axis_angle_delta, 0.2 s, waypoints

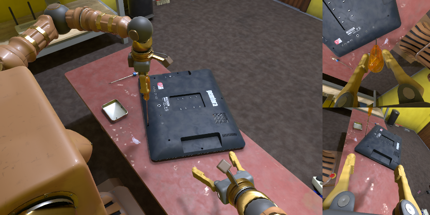R 434 -180 220, 27 84 -47, 96 -25 9, 100. L 443 177 258, 0 0 -100, -63 -78 0, 31. Camera 111 -383 846, 39 55 -74, 81 -59 -1

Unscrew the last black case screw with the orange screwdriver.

right position: 0.0 0.0 0.0; rotation: -0.48 -0.72 -0.49 0.1
left position: -0.1 0.1 0.0; rotation: 0.00 0.00 -1.00 57.2; gripper: 2.2
